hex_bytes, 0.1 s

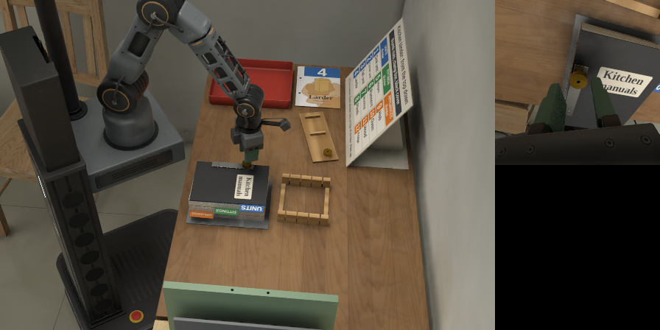R 6 1327 1309, 0 100 0, 31 0 -95, 34. Base. Camera 1464, 0 73 69, 100 0 0

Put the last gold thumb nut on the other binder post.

9327FF81A80C7EB7AEA27800800800
